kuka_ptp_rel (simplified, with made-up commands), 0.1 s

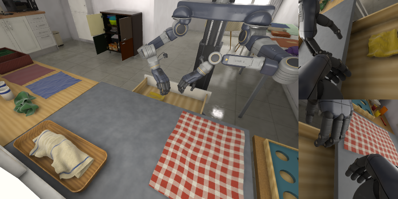R joints 65 55 -79 105 77 -77 -32, 432 -167 875, -1 0 -100, 43 90 0, 54, tips 15 12 124, 21 81 125, 4 81 125, -13 82 122, -27 84 109. L joints 28 77 -102 118 50 -55 41, 350 -39 870, 0 0 -100, -52 86 0, 54, tips 15 -12 124, 21 -81 126, 4 -81 125, -12 -82 122, -27 -84 109. Torso joints 537. Base. Camera 1081 73 1364, -69 -35 -64, -46 89 1

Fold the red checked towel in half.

R: PTP_REL {A1 -3.25, A2 0.54, A3 0.62, A4 -1.41, A5 -2.65, A6 1.38, A7 4.80}
R: GRIP(54.1)
L: PTP_REL {A1 2.91, A2 0.97, A3 0.39, A4 -1.21, A5 1.80, A6 0.97, A7 -1.17}
L: GRIP(54.3)
